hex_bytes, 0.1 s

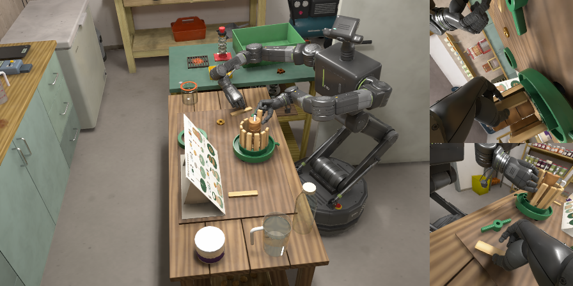R 100 1225 1711, 33 93 16, 44 0 -90, 16, tips 15 25 125, 16 70 126, 6 43 74, -10 40 66, -21 39 60. L 173 1143 1463, -41 25 -88, 90 0 -43, 10, tips 16 -29 124, 15 -64 125, 7 -44 65, -10 -42 57, -21 -41 52. Base. Camera 1286, -2 66 75, 100 4 0

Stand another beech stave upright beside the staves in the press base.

7FB802817800800800D47800800800800800800800800800800800800800800800807801804800800800FFF800800800800800800800800800800800800800800800800800800
